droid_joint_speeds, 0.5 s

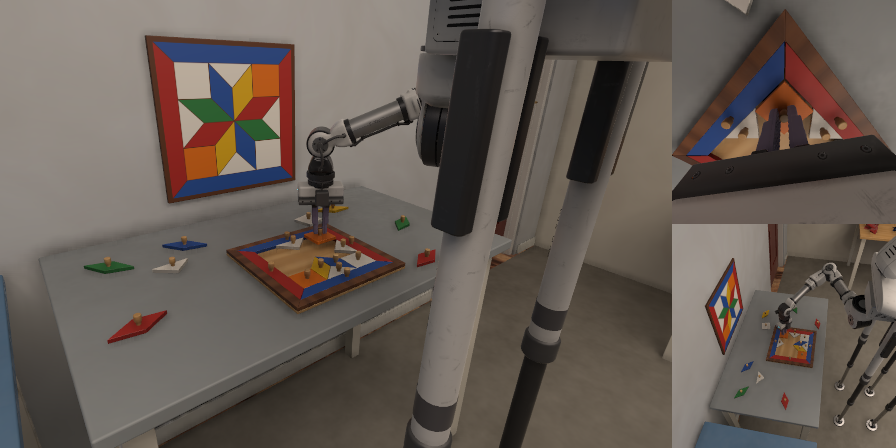R joints 65 100 -112 115 -91 66 80, 667 -88 46, 1 -1 -100, -52 -85 0, 12. Torso joints 645. Base. Camera -80 493 449, 70 -60 -38, -64 -77 3

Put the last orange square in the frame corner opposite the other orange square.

[-0.01, -0.03, -0.03, -0.04, -0.03, -0.02, -0.01, 1.00, 0.000, 0.000, 0.000, 0.000]
